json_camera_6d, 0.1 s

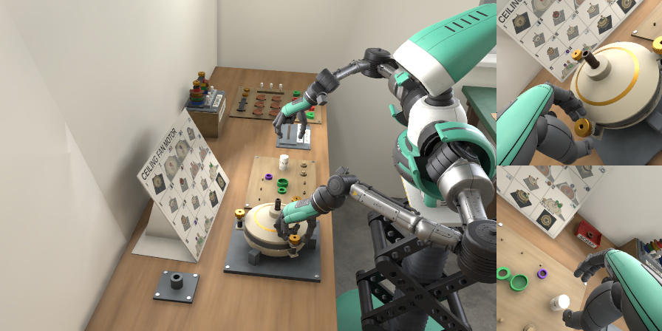R 144 -105 1671, -3 86 52, -99 -8 7, 51, tips 15 14 124, 23 80 125, 6 80 125, -10 40 66, -22 39 60. L 124 185 1282, -3 86 51, 94 20 -28, 34, tips 15 -22 124, 24 -71 125, 6 -71 126, -10 -40 66, -22 -39 59. Base. Camera 926, 3 -85 -52
{"right": {"position": [0.144, -0.105, 1.671], "rotation": [-0.096, 0.510, -0.855, -0.995, -0.077, 0.065], "gripper": 0.051, "thumb": [0.015, 0.014, 0.124], "index": [0.023, 0.080, 0.125], "middle": [0.006, 0.080, 0.125], "ring": [-0.010, 0.040, 0.066], "little": [-0.022, 0.039, 0.060]}, "left": {"position": [0.124, 0.185, 1.282], "rotation": [0.346, -0.471, 0.811, 0.938, 0.200, -0.284], "gripper": 0.034, "thumb": [0.015, -0.022, 0.124], "index": [0.024, -0.071, 0.125], "middle": [0.006, -0.071, 0.126], "ring": [-0.010, -0.040, 0.066], "little": [-0.022, -0.039, 0.059]}, "base": [0.000, 0.000, 0.000]}

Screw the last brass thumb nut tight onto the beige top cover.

{"right": {"position": [0.143, -0.105, 1.672], "rotation": [-0.096, 0.510, -0.855, -0.995, -0.077, 0.065], "gripper": 0.051, "thumb": [0.015, 0.014, 0.124], "index": [0.023, 0.080, 0.125], "middle": [0.006, 0.079, 0.125], "ring": [-0.010, 0.040, 0.066], "little": [-0.022, 0.039, 0.059]}, "left": {"position": [0.123, 0.185, 1.283], "rotation": [-0.078, -0.515, 0.853, 0.997, -0.018, 0.081], "gripper": 0.034, "thumb": [0.015, -0.022, 0.124], "index": [0.024, -0.071, 0.126], "middle": [0.006, -0.071, 0.126], "ring": [-0.010, -0.040, 0.066], "little": [-0.021, -0.039, 0.060]}, "base": [0.000, 0.000, 0.000]}
